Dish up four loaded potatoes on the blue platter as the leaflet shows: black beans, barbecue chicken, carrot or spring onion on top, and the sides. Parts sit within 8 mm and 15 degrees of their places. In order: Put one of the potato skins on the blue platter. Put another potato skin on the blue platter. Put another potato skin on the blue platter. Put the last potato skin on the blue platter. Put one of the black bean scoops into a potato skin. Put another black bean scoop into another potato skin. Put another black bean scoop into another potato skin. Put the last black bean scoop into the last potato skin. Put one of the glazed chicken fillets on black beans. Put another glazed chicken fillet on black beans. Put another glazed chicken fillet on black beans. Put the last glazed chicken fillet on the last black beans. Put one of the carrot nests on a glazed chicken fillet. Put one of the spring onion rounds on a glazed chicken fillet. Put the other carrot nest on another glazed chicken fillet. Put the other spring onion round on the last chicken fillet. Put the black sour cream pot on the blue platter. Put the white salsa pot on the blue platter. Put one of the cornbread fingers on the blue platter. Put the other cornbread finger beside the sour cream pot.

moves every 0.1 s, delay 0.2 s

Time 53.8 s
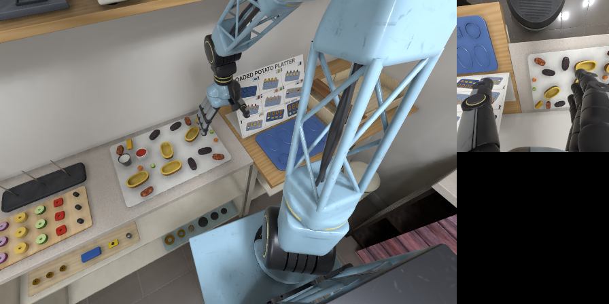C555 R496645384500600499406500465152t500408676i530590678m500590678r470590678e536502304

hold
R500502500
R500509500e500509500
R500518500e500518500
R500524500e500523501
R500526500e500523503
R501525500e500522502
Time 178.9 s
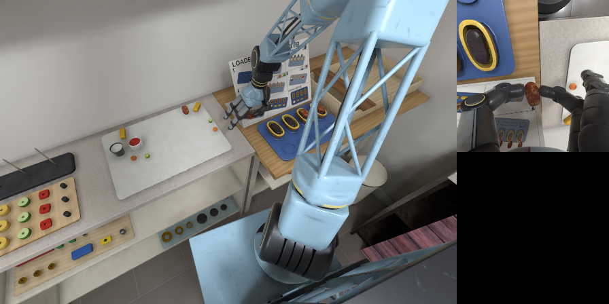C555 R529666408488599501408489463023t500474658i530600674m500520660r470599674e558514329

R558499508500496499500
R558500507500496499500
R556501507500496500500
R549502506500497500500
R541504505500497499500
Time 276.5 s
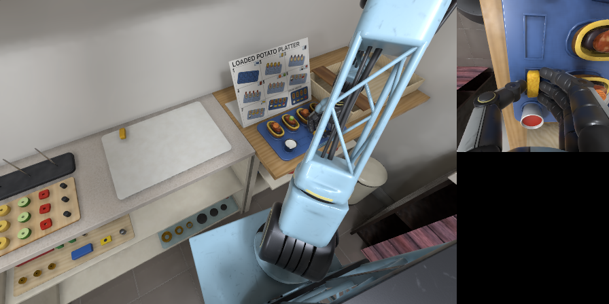C555 R604680400502600505454496589023t500476675i530521677m500523678r470521678e565519335

hold
Rm500501500r500502500
R500499500
R500492500i500501500
R499482499t500499500
R495472499500499500500r500501500
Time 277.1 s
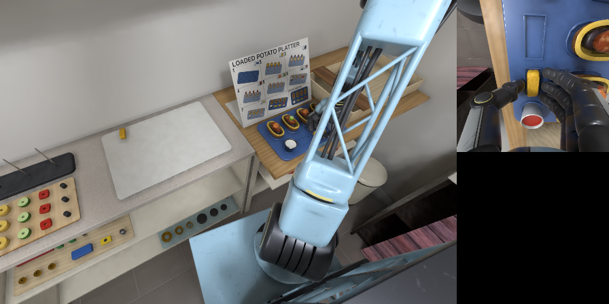C555 R604679400502600505454496589034t500471676i530526677m500528678r470527678e564519335

R487466500500498500500t500497500i500503500m500502500r500503500
R472467500499495500500t500496500i500505500m500504500r500505500
R458473500499492500500
R448484500499491500500m500502500
R444492500499490500500
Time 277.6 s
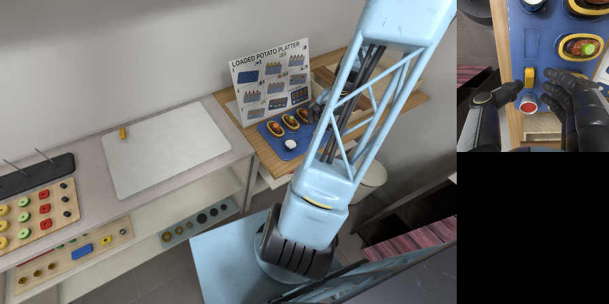C555 R599666400502600505451496587037t500469676i530529677m500529678r470529678e558512326

R443498500499490500500
R443500500499490501500
R443502499499490501500
R443501500500489501500
R443501500500489501500
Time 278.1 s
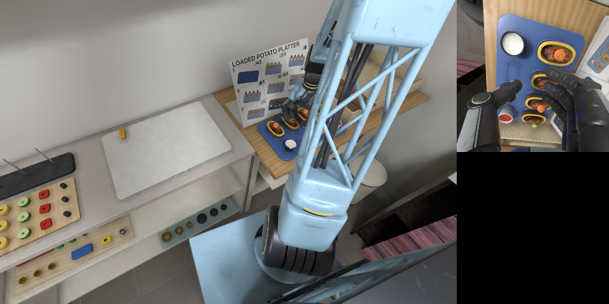C555 R571661400502600504437498577041t500467676i530532678m500531678r470532678e547508320

R443501500499490501500
R443501500499490500500
R443501500499490500500
R443501500500490501500
R443502500500490501500
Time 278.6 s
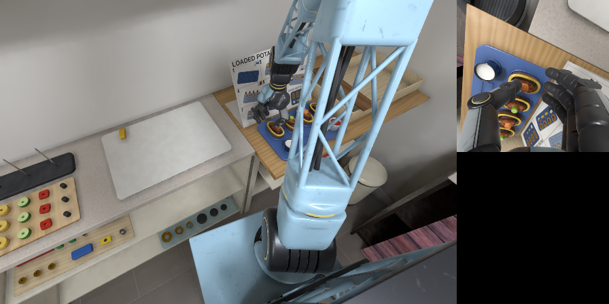C555 R541662400501600504423498564042t500467676i530532678m500531678r470532678e539507318

R443501500499490501500
R443501500499489500500
R444501500499490500500
R443501500500490501500
R443501500500490501500e479506507
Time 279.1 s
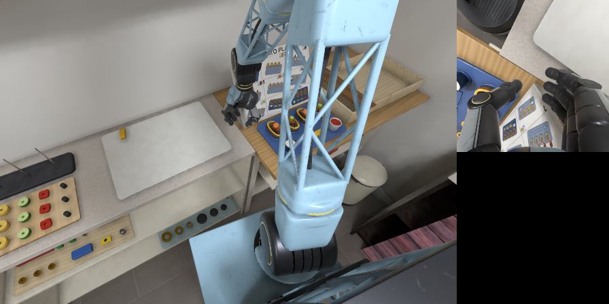C555 R511663400500600502413499549042t500467676i530532678m500531678r470532678e530508321

R443501500500489501500e477507508
R442501499499489500500e478508510
R443501500499490500500
R444501500500490500500
R444501500500490501500
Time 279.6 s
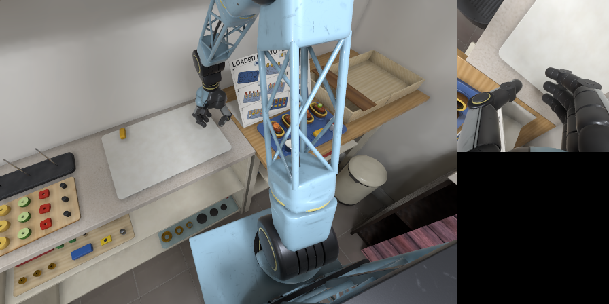C555 R482663400500600501405500532042t500467676i530532678m500531678r470532678e519512325

R443501500500490501500
R444501500500490500500
R443502499500490500500
R443501499499490500500
R443501501499489500500
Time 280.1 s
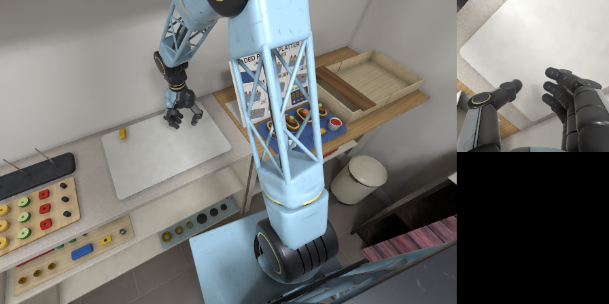C555 R452664400500600501401500514042t500467676i530532678m500531678r470532678e507517331

R443501501500489501500
R443501499501490501500
R444501499501490501500
R443501500500490501500
R443502500500490500500
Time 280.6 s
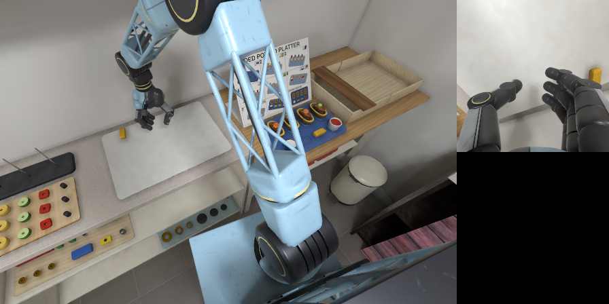C555 R422664400501600500400501495042t500467676i530532678m500531678r470532678e493527338

R444502500500490500500
R445504499501490501500
R451506500501491501500
R460508500501493501500
R473511500500495501500
